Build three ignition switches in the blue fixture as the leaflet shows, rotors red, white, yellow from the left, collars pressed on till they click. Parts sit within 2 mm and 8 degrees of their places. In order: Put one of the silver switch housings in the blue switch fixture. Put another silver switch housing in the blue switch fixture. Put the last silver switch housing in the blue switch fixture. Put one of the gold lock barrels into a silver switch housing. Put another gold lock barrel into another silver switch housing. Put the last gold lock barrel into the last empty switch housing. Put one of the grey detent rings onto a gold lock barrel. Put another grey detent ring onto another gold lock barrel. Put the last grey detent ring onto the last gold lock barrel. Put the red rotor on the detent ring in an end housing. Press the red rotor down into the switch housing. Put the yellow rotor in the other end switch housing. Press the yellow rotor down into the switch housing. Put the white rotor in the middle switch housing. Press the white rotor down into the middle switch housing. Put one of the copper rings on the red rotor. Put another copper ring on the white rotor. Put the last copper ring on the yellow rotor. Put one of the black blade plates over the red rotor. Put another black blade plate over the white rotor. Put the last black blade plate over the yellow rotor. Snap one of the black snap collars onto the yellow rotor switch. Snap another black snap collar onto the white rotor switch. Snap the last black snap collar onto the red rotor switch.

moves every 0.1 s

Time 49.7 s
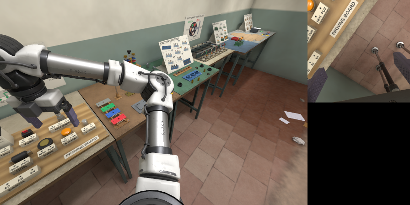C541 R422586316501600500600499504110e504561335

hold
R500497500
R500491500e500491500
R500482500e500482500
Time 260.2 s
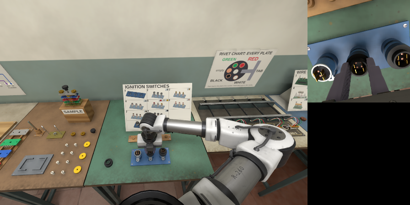C541 R496659330500600500600500505027e577578294

R500495500
hold
R500498500
hold
hold
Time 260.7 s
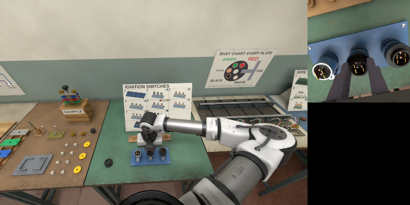C541 R496658329500600500600500505027e577578294

R500501500
R500503499
R500504499
R500503500500500500510
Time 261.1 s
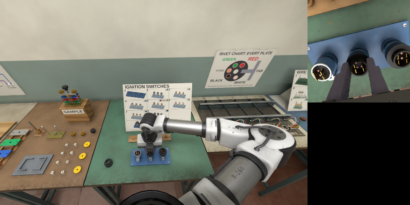C541 R496659329500600500600500505027e577578294

R501501500
hold
hold
hold
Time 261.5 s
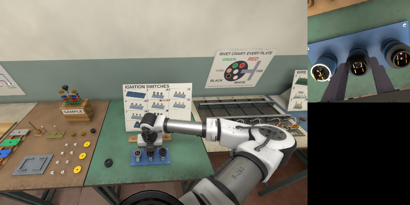C541 R497659329500600500600500505037e577578294

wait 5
R499501499
hold
hold
R500501500
hold
hold
R500495500
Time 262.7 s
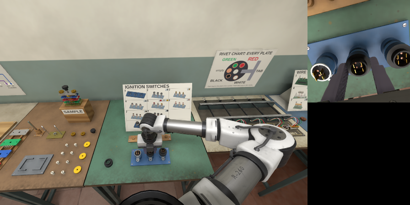C541 R496659329500600500600500505037e577578294

R499489499
R494486499500499500500
R485487498500497500500
R470492496500494500500
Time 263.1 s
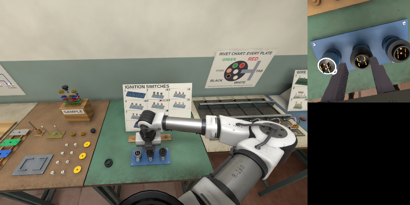C541 R494654329500600500600500506037e576576296

R456497494500492500500e473504537
R446500492500491500500e463508545
R443500491500490500500e456508546
R441500491500489501500e453508543
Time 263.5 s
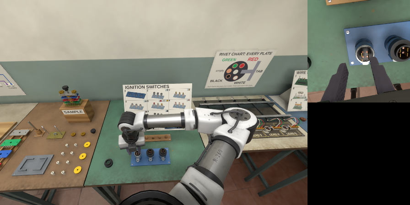C541 R474654326501600500598500519037e562578313

R441500491500489501500e449507540
R442499491500489500500e445508537
R444499491500490500500e444505532
R452501492500492501500e453505523
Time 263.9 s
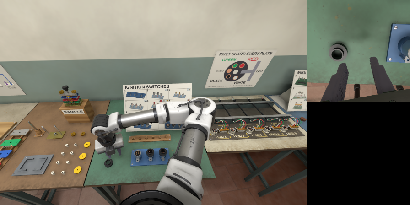C541 R451654322501600500594499533037e540581328

R464500495500494501500e465502515
R481500497500496500500e481501508
Re493500503
hold
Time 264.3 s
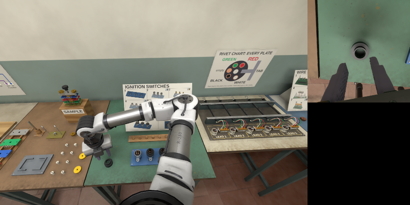C541 R442653321501600500592500539037e530581332

hold
hold
R500511500500496501500
R501522500500491501500
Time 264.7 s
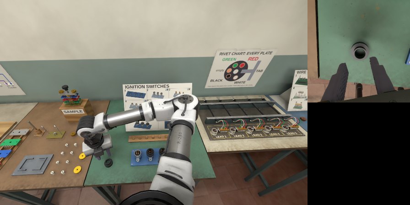C541 R442653321500600500592500539037e530582332

R502530500500488500500
R502531500500488500500
R501527499500492500500
R500520499
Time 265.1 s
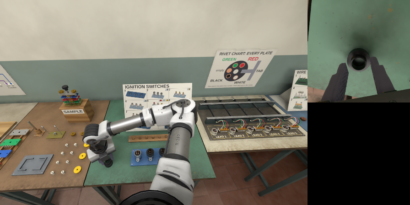C541 R442665321500600499585500553037e530587332

R500513500
R500509501501500500500
R500505500
R500506500500500500484
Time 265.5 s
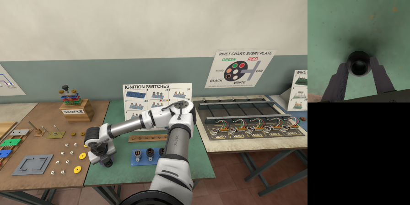C541 R442669321500600500584500554037e529588333

hold
hold
hold
hold
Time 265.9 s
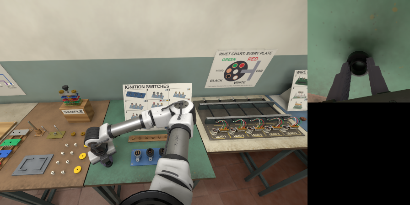C541 R442669321500600500584500554027e529588333

R501507500
hold
R501507500500500500492
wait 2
R501499500
R501490500e504498499
R502476501
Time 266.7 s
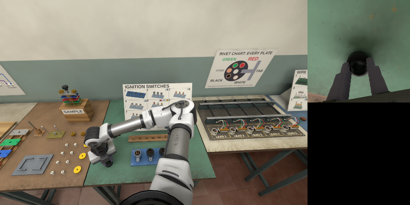C541 R442669320500600500584500554026e530588332

R506465501
R518460504
R531463508
R544475512
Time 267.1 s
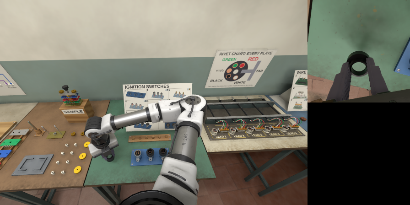C541 R449653322500600500584500554026e539579329

R551488513
R555496514
R554499514e547497464
R545500512
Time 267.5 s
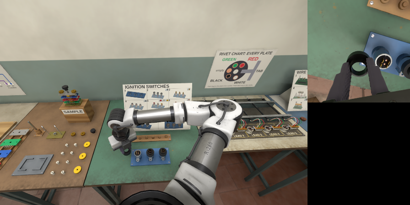C541 R470650328499600500584501554026e559575315

R533501508
R518500504
hold
R500500501
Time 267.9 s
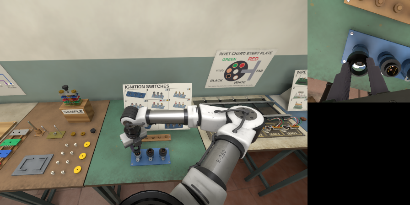C541 R479650330499600500584501554026e566575309

hold
hold
hold
R502510496
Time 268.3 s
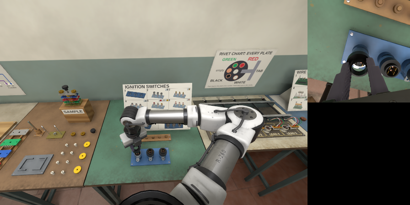C541 R479650330500600500584500554026e566575309

R504519494
R504522495
R502518498
R501515500
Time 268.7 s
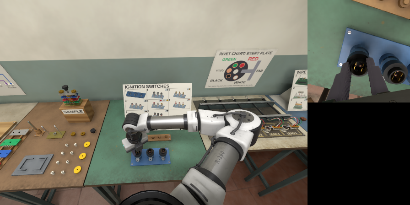C541 R480657328500600500584500554026e566578308

R500512500
R500513500
R500516500
R500516500
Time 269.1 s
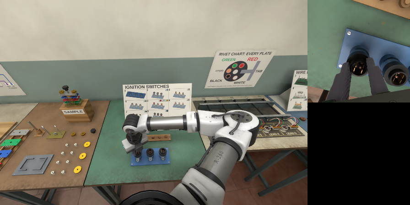C541 R480659329500600501584500554026e566579310

R500515500
R500511500
R500506500
R500501500
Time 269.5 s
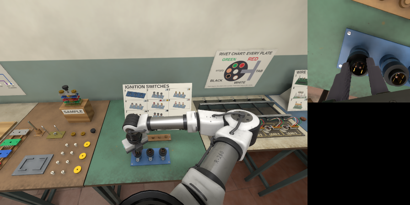C541 R480659329500600500584500554026e566579309

R500496500
hold
R500496500
hold
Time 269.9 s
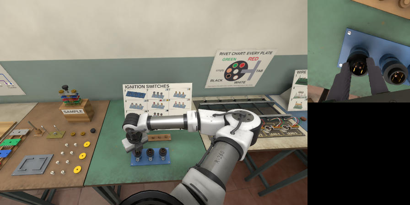C541 R480658328500600500584500554026e566578309

hold
hold
R500501500
R500503500
R500504500
